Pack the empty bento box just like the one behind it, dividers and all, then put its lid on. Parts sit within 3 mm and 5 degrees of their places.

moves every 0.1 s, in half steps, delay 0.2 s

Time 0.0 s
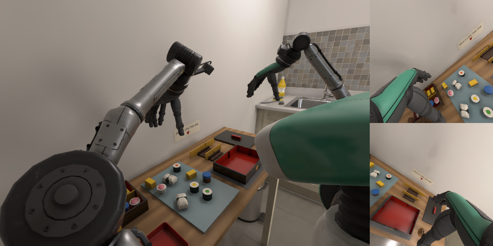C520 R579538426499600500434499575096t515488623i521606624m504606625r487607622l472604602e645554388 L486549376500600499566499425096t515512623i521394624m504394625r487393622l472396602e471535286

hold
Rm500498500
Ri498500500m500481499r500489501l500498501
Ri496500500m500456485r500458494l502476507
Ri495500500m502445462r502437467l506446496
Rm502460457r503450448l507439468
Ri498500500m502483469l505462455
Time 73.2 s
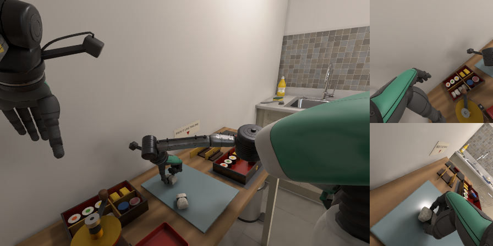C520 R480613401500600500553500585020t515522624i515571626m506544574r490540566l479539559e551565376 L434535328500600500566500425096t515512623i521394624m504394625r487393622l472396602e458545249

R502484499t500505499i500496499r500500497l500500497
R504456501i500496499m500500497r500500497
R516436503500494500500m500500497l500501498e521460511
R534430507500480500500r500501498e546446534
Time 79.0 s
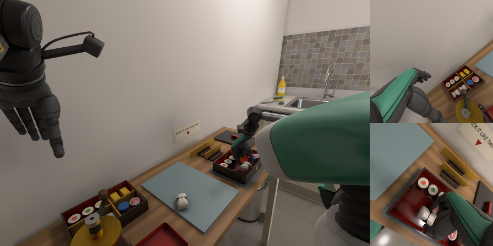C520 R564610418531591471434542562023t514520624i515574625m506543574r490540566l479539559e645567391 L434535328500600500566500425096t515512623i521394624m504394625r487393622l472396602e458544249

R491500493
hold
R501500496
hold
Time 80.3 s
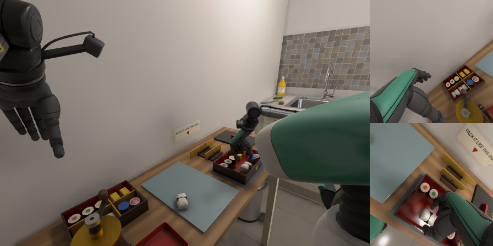C520 R560603414530591472432541561027t515518624i515577625m506544574r490540566l479539559e642565393 L434535328500600500566500425096t515512623i521394624m504394625r487393622l472396602e458544249

R414498440509466514500e454476514
R414498440507466514500e450476514
R414500440506466517500e452484513
R414500440506466517500e447486513
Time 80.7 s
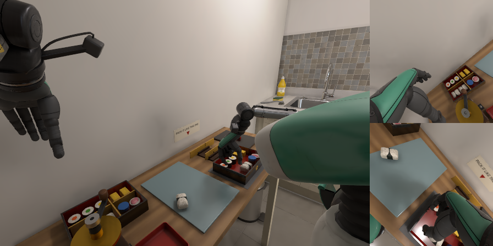C520 R544601404528595484418533547028t515517624i515577625m506544574r490540566l479539559e634560396 L434536328500600500566500425096t515512623i521394624m504394625r487393622l472396602e458544249

R415500441504466518500e440488511
R413498442502466518500e442490510
R415500441502468516500e440494509
R415500441502468518500e436494506
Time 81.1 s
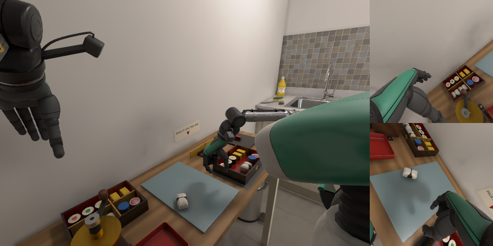C520 R526601392521598494406522527028t515517624i515577625m506544574r490540566l479539559e622557399 L434535328500600500566500425096t515512623i521394624m504394625r487393622l472396602e458544249

R416502443502466518500
R416502443500466517500
R418506445498468518500
R430514455498474513500e444508499
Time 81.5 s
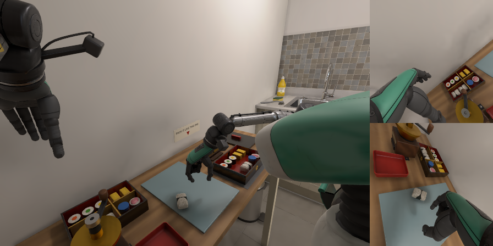C520 R508601380510599500401510504028t515517624i515577625m506544574r490540566l479539559e609555400 L434535328500600500566500425096t515512623i521394624m504394625r487393622l472396602e458544249

R448520468500482511500
R473516484
R492506495
R500500500499500503500
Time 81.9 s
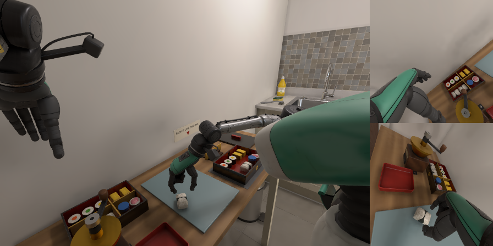C520 R493604371502600500401502486028t515517624i515577625m506544574r490540566l479539559e597557400 L433536328500600500566500425096t515512623i521394624m504394625r487393622l472396602e458544249

hold
hold
R501518504
R504536505500498500500
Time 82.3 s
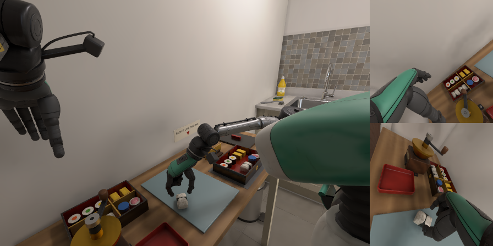C520 R492604370500600500401500484028t515517624i515577625m506544574r490540566l479539559e596558400 L434535328500600500566500425096t515512623i521394624m504394625r487393622l472396602e458544249

R503546503
R503538501
R502522499
hold
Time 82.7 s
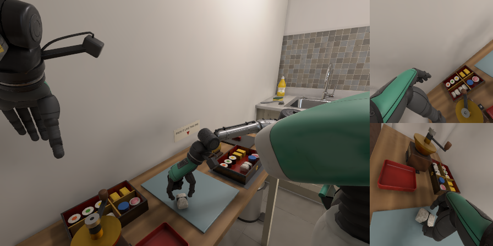C520 R492610371500600500401500483028t515517624i515577625m506544574r490540566l479539559e596561401 L434535328500600500566500425096t515512623i521394624m504394625r487393622l472396602e458544249

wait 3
Rt500503500i500498500
Rt500505500i500495500
hold
Rt500504500i500496500
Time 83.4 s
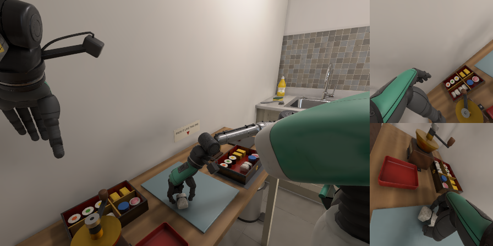C520 R493613371500600500401500483027t515518624i515576625m506544574r490540566l479539559e597562401 L434535328500600500566500425096t515512623i521394624m504394625r487393622l472396602e458544249

Ri500496500
Rt500503500i500496500
Rt500501500i500498500
Rt500502500i500497500m500500498r500500498l500500498
R500494500t500504499i501496499m500500497r500500497
R503468501m500500497l500500497
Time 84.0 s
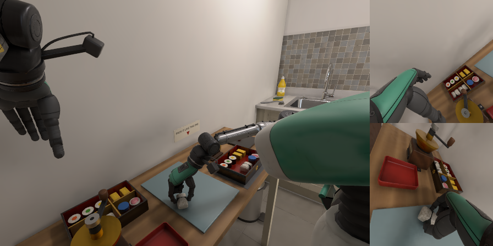C520 R493613371500600500401500483020t515523624i515571626m506544574r490540566l479539559e597562401 L434535328500600500566500425096t515512623i521394624m504394625r487393622l472396602e458544249

R508440505500502500500t500505499i500496499m500500497r500500497e511476496
R533428520500516500500r500501498e537464495
R557436535500530500500t500504500
R578460546500538500500
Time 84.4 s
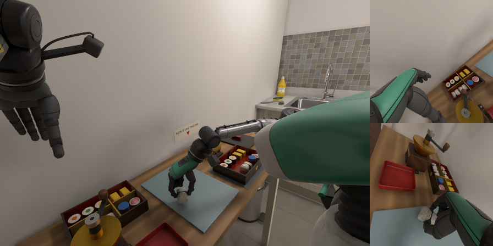C520 R494605372500600500401500485018t515524624i515570625m506544570r490540562l478539556e597560401 L433535328500600500566500425096t515512623i521394624m504394625r487393622l472396602e458544249

R586480554502540499500
R591496556501540497500
R591500558499540498500e595514487
R593500558499540498500e593516481
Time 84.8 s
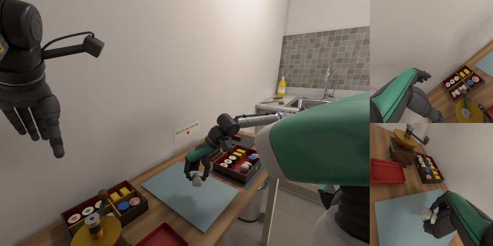C520 R509598381500600500401500511017t515524624i515570625m506544569r490541561l478539556e613557400 L434535328500600500566500425096t515512623i521394624m504394625r487393622l472396602e458544249

R593500556500540500500e589522476
R593500556502540499500
R593502556501540497500
R591500556501540497500
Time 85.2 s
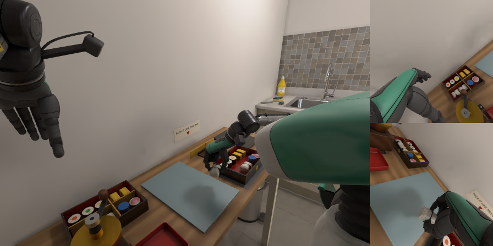C520 R525598391499600500406499535017t515524624i515570625m506544569r490541561l478539556e632560396 L434535328500600500566500425096t515512623i521394624m504394625r487393622l472396602e458544249

R588502555501538497500
R577508549499532498500
R563512539499522498500
R536510523501512497500
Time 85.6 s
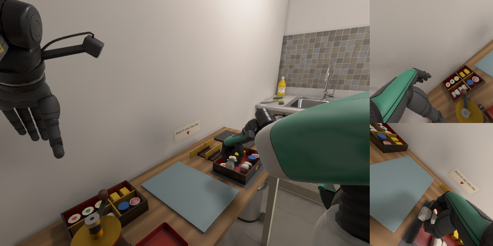C520 R546599404499600500422499562017t515524624i515570625m506544569r490541561l478539556e648568390 L434536328500600500566500425096t515512623i521394624m504394625r487393622l472396602e458544249

hold
hold
hold
hold
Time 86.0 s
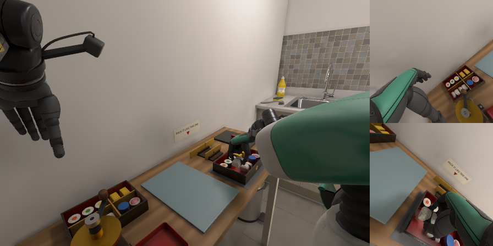C520 R552601408500600500427500568017t515524624i515570625m506544569r490541561l478539556e653571386 L434535328500600500566500425096t515512623i521394624m504394625r487393622l472396602e458544249

hold
R504528499498502501500
R508554497
R508564497
R504552499
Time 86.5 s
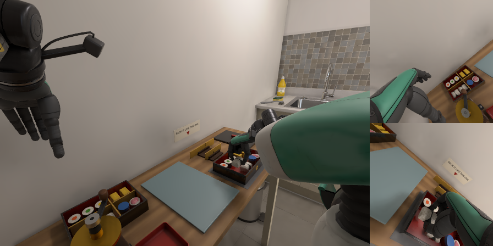C520 R552601408500600501427500568017t515525624i515570625m506544569r490541561l478539556e654572386 L434535328500600500566500425096t515512623i521394624m504394625r487393622l472396602e458544249

R499530498t500501500i500499500
Rt500499500i500501500
Rt500498500i500502500
Rt500498500i500502500
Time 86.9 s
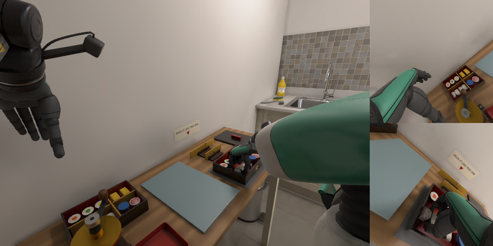C520 R553613408500600500427501569017t515524624i515570625m506544569r490541561l478539556e656574384 L434535328500600500566500425096t515512623i521394624m504394625r487393622l472396602e458544249

Rt500498500i500502500
Rt500498500m500500501r500500501l500500501
Rt500498500i500501500m500500503r500500502l500500502
Ri500501500m500500504r500499503
Rt500499500r500500502l500500502
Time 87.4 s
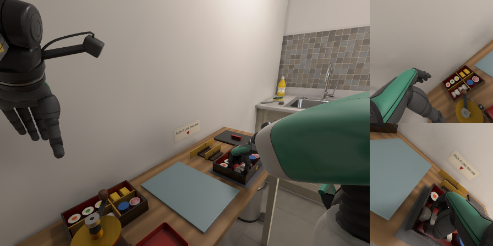C520 R553613408500600500427500569021t515522624i515573625m506544569r490541562l478539556e656574384 L434535328500600500566500425096t515512623i521394624m504394625r487393622l472396602e458544249

Rm500500502r500500502
Rl501500501
Rm500500501l501500501
R500500500497500499500
R499496503490500489500
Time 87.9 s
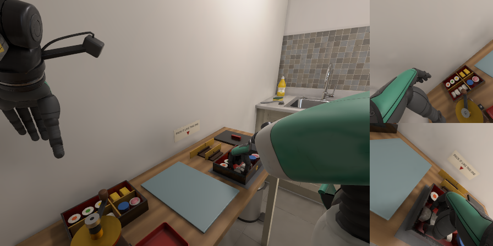C520 R553613408500600500427500569023t515520624i515574625m506543573r491541565l479539559e656574384 L434535328500600500566500425096t515512623i521394624m504394625r487393622l472396602e458544249

R497492503479500478500r500500501
R496490501473500472500
R498490501472500470500e446464534 Le500502500
R500490500472500470500
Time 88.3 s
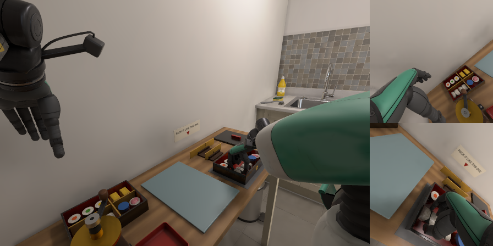C520 R553612408510599490428514568023t515520624i515574625m506543574r491541566l479539559e652572387 L434535328500600500566500425096t515512623i521394624m504394625r487393622l472396602e458544249

R500490500475500473500
R500494500483500483500
R502498499493500492500
hold
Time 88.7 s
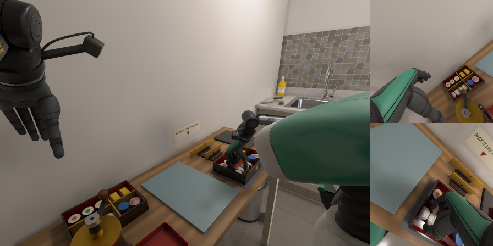C520 R554610407529592472433540563023t515520624i515574625m506543574r491541566l479539559e641566394 L434535328500600500566500425096t515512623i521394624m504394625r487393622l472396602e458544249

hold
hold
hold
R500484500
R500468500
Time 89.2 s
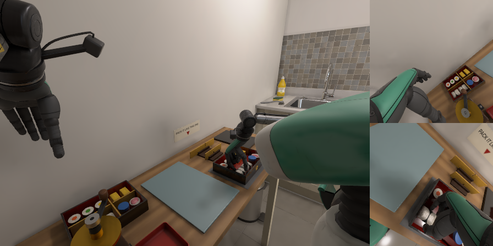C520 R554610407531591471434542562023t515520624i515574625m506543574r491541566l479539559e639565394 L434535328500600500566500425096t515512623i521394624m504394625r487393622l472396602e458544249

R500458500
R500458500
R500456500
R500458500
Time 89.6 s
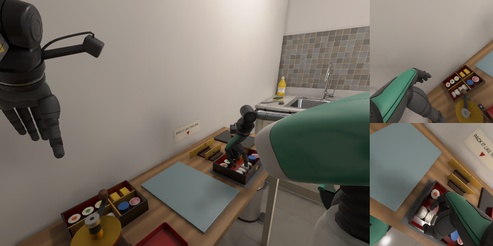C520 R554604407530591471434542562023t515520624i515574625m506543574r491541566l479539559e639564394 L434535328500600500566500425096t515512623i521394624m504394625r487393622l472396602e458544249

R500472500
R500488500
hold
hold
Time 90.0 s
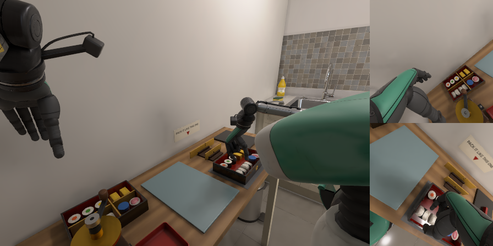C520 R554597407530591471434542562023t515520624i515574625m506543574r491541566l479539559e638562395 L434535328500600500566500425096t515512623i521394624m504394625r487393622l472396602e458544249

Ri500501500
Rt515506500i500509500m500500505r499499501
Rt541526492i500532496m498511532r499500517l500499506
Rt551547477i505551486m497554551r496527548l496507529
Rt535561461i508554474m498598528r492578545l487540544
Rt504560456i509533480m500596493r493597514l479576522
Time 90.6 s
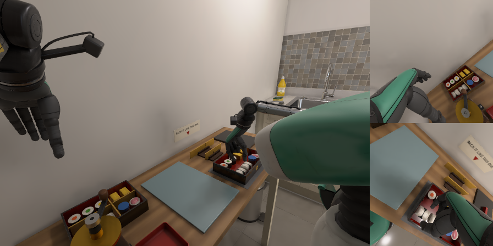C520 R554597407530591471434542562022t533528624i515586625m506543585r490539571l479539561e637562395 L434535328500600500566500425096t515512623i521394624m504394625r487393622l472396602e458544249

Rt488539471i507514489r496575483l485574495
Rt487517488i505507493m501512491r500526487l495539486
Rt493503500i503501500m500492507r501504497l500508494
Rt495494509i503493507m500449522r502472516l501492506
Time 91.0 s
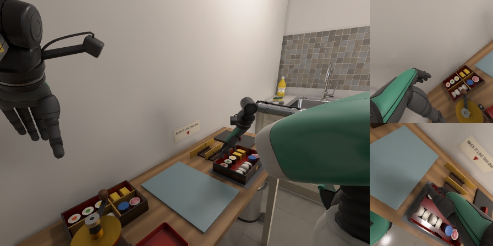C520 R554597407531591471434542562032t569594579i523638602m504643611r482625613l461596603e637562395 L434535328500600500566500425096t515512623i521394624m504394625r487393622l472396602e458544249

Rt490486516i502479517m501405498r505421508l507456514
Rt481480516i502475517m501408455r507404467l516425489
Rt478483510i501483511m500446442r505434441l516433460
Rt485490505i500491505r503478452l515469454
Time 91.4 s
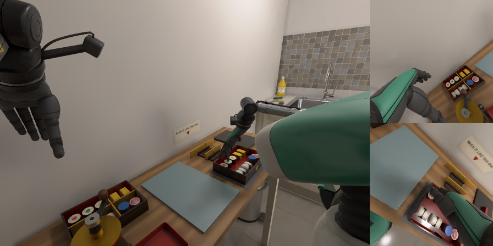C520 R554597407531591471434542562002t554596584i528632609m505593626r485603620l462602600e637562395 L434535328500600500566500425096t515512623i521394624m504394625r487393622l472396602e458544249

Rt494497500i499493503
Rt499498501m500500493r500500495l500502492
Rt500498501m500501495r500501496l500501496
R503498503503500501500t500498501
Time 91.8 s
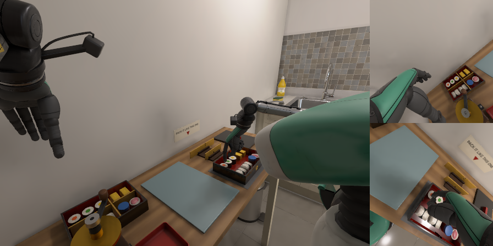C520 R554597407530591471434542562000t533580594i529613620m505539569r491536563l479537559e637562395 L434535328500600500566500425096t515512623i521394624m504394625r487393622l472396602e458544249

R509498507504500505500t500499500r500501498
R513498512506500506500
R516500515507500508500
R516500515507500508500
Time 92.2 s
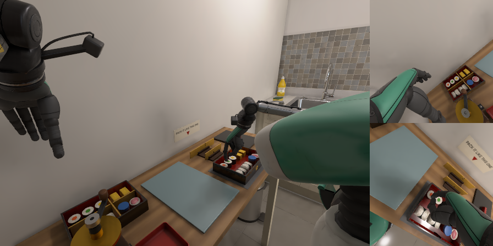C520 R555597408529591472433541563000t533578595i529610621m505540564r490537559l478538555e639562394 L433535328500600500566500425096t515512623i521394624m504394625r487393622l472396602e458544249

R516500515507500508500
R514500516509500507500
R514500516510500509500
R517500517507500508500
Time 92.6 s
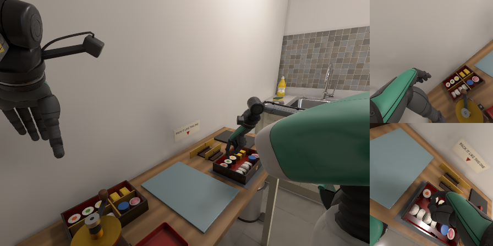C520 R558597411524594477431534565000t533578595i528610621m505540564r490538559l478538555e643565392 L434535328500600500566500425096t515512623i521394624m504394625r487393622l472396602e458544249

R518498515507500508500
R517498517507500508500
R516500515510500509500
R516500515507500508500
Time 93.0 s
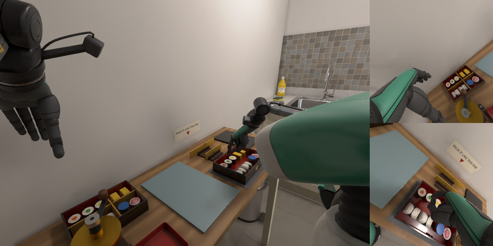C520 R561598415519597482430526566000t533578595i528610621m505540564r490538559l478538555e648568389 L434535328500600500566500425096t515512623i521394624m504394625r487393622l472396602e458544249

R516500515507500508500
R517500517507500508500
R516500515509500507500
R516500515509500507500
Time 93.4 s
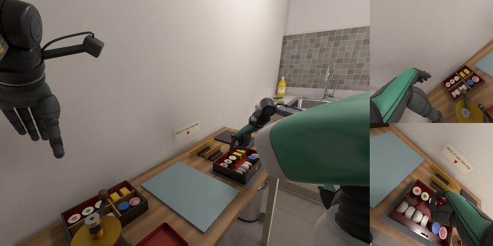C520 R564598418513598487428518568000t533578595i528610621m505540564r490538559l478538555e653571386 L434535328500600500566500425096t515512623i521394624m504394625r487393622l472396602e458544249

R516502515508500510500
R516502515508500510500
R517502517507500508500
R516502515507500508500
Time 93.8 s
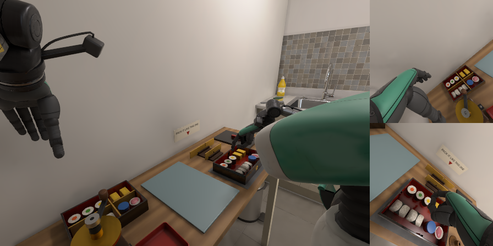C520 R567598422507600493428510568000t533578595i528610621m505540564r490538559l478538555e657574383 L434535328500600500566500425096t515512623i521394624m504394625r487393622l472396602e458544249

R514504516507500508500
R514504516509500507500
R516506515509500507500
R516508515508500510500
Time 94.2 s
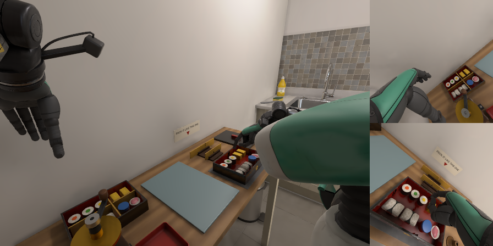C520 R569598425502600498427503569000t533578595i528610621m505540564r490538559l478538555e661577379 L434535328500600500566500425096t515512623i521394624m504394625r487393622l472396602e458544249

R516508514508500510500e515522477
R516510514507500508500e515524477
R513512512507498508500
R510514511507498508500
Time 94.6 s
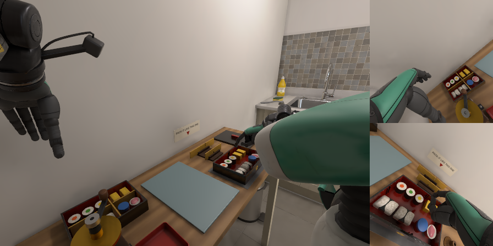C520 R572600429495600504427493569000t533578595i528610621m505540564r490538559l478538555e665580375 L434535328500600500566500425096t515512623i521394624m504394625r487393622l472396602e458544249

R512518509507500508500
R509518507506500506500
R506518504506500504500
R503516503503500503500
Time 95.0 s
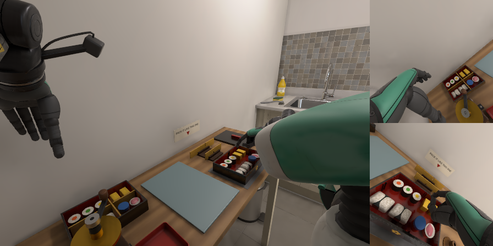C520 R574603431490599509427487567000t533578595i528610621m505540564r490538559l478538555e667584370 L434535328500600500566500425096t515512623i521394624m504394625r487393622l472396602e458544249

R501512502
hold
hold
hold
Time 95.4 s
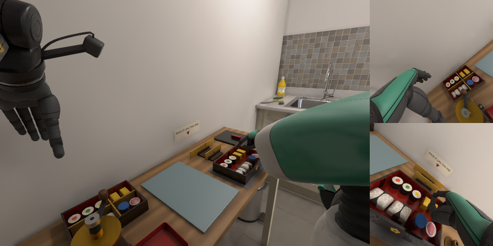C520 R575606433487598512428482567000t533578595i528610621m505540564r490538559l478538555e669585368 L434535328500600500566500425096t515512623i521394624m504394625r487393622l472396602e458544249

R501512497
R501524496
R501528497
R500522500
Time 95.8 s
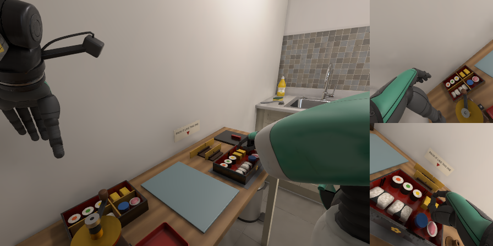C520 R575608432487598512428482567000t533578595i528610621m505540564r490538559l478538555e669585368 L434535328500600500566500425096t515512623i521394624m504394625r487393622l472396602e458544249

R500512500
hold
hold
hold
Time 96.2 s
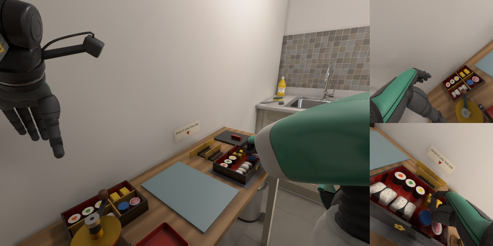C520 R575612432487598512428483567000t533578595i528610621m505540564r490538559l478538555e669585367 L434535328500600500566500425096t515512623i521394624m504394625r487393622l472396602e458544249

hold
hold
R500500500
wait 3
R500500500
hold
hold
R502502499
R503502501
hold
R503500503
hold
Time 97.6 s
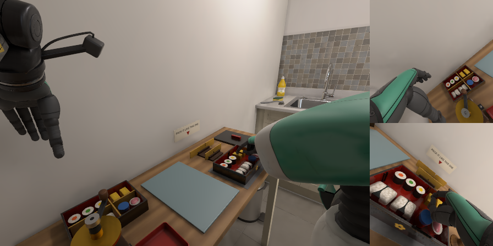C520 R576613432487598512428482567000t533578595i528610621m505540564r490538559l478538555e670585366 L434535328500600500566500425096t515512623i521394624m504394625r487393622l472396602e458544249

R503500501
hold
hold
R500494500
R500486500
